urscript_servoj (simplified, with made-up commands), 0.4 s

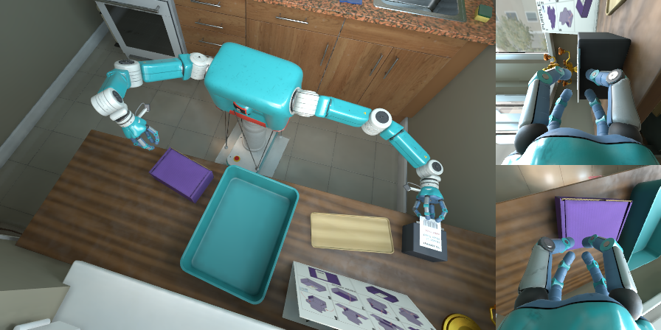R joints 115 60 -62 71 118 -100 4, 556 -197 189, 1 38 -93, 73 63 27, 20, tips 0 -17 123, 17 0 123, 0 17 123, -17 0 123. L joints 149 137 -144 44 7 55 125, 340 876 75, 99 15 -1, 10 -70 -71, 34, tips 0 24 123, 23 0 123, 0 -24 123, -24 0 123. Torso joints 166. Base. Camera 812 324 991, -38 -17 -91, -43 90 1
right: servoj([2.0041, 1.0516, -1.0859, 1.2473, 2.0672, -1.7503, 0.0723])
right: rq_move(214)
right: set_thumb([0.000, -0.017, 0.123])
right: set_index([0.017, 0.000, 0.123])
right: set_middle([0.000, 0.017, 0.123])
right: set_ring([-0.017, 0.000, 0.123])
left: servoj([2.6004, 2.3962, -2.5143, 0.7611, 0.1182, 0.9568, 2.1828])
left: rq_move(186)
left: set_thumb([0.000, 0.024, 0.123])
left: set_index([0.023, 0.000, 0.123])
left: set_middle([0.000, -0.024, 0.123])
left: set_ring([-0.024, 0.000, 0.123])
set_torso([0.166])
set_base([0.000, 0.000, 0.0000])

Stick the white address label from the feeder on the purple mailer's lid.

right: set_middle([0.000, 0.016, 0.123])
left: servoj([2.6023, 2.3969, -2.5159, 0.7604, 0.1180, 0.9572, 2.1820])
left: rq_move(198)
left: set_thumb([0.000, 0.019, 0.123])
left: set_index([0.017, 0.000, 0.123])
left: set_middle([0.000, -0.019, 0.123])
left: set_ring([-0.019, 0.000, 0.123])
set_base([0.000, 0.000, 0.0001])
